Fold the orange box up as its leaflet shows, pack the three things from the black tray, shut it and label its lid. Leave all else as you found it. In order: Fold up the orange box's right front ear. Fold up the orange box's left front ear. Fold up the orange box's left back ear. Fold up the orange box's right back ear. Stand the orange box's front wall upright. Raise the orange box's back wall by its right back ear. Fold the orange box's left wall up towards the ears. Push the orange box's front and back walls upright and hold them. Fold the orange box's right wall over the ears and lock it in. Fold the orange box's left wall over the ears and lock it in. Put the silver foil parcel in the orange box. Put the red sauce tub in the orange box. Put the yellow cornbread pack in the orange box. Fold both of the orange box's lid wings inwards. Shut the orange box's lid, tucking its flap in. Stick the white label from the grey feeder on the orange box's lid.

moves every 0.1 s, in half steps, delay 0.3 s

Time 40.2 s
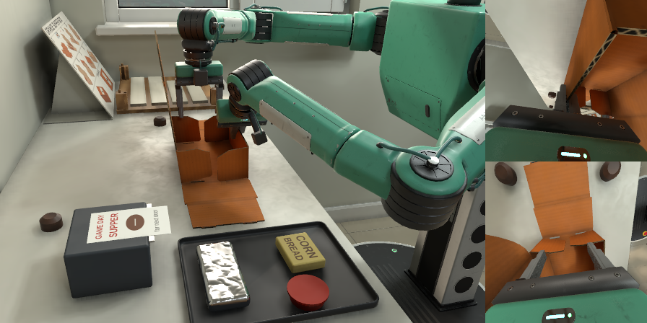C526 R480584491500600500598500521084e515539576 L501589478487576563402500481003e569569378

hold
L497502499500500500500
hold
hold
hold
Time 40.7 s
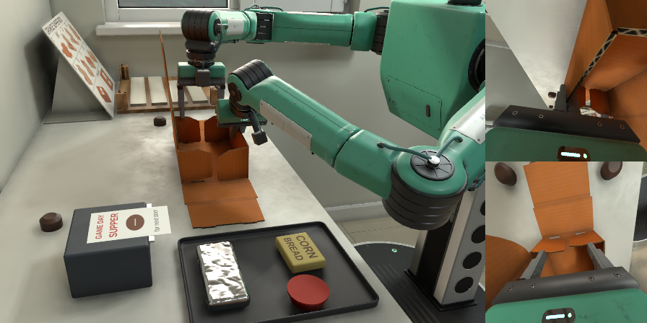C526 R480585491499600499598501521084e516539577 L501589478487576563402500481003e569570378

L500500500500500500500
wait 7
R501534502502498495488 L500500500500500500511
hold
hold
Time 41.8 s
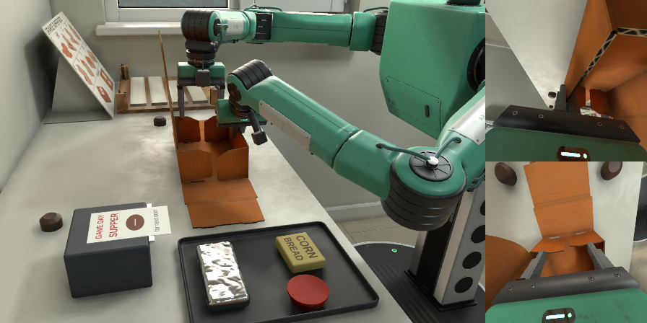C526 R480585491499600499598502521084e516539577 L501589478488576563402500481003e569569378

hold
L499498498
L500480476
L504458448498500501500
R498530501500500500500 L507440427495508504500
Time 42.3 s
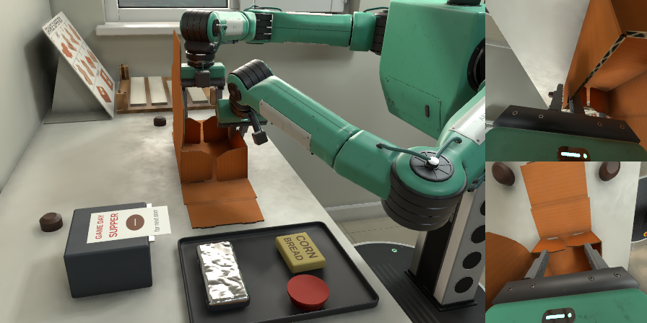C526 R480585491501600500598499521072e515539577 L501589478488576563402500481014e569569377

L511434415492520506500
L507452412484540514500
L504482413476560519500
L500500415471572524500
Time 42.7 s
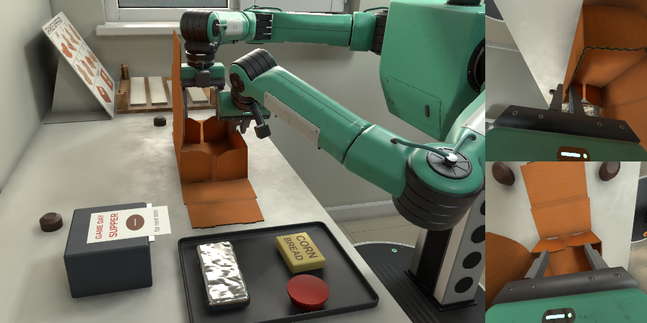C526 R480585491501600500598499521072e515539577 L502581469488577562401498483014e572565372

L499504413469574524500
L499504413469574524500
L496502412469574524500
L496502412471574524500
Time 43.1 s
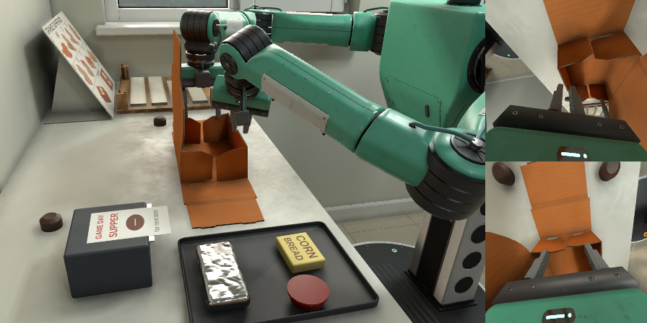C526 R480585491501600501598499521072e515539577 L503575450499585552404485523014e574558368

L494502411471572524500
L492510403469570524500
L490524393468568523500
L488548392473550514500
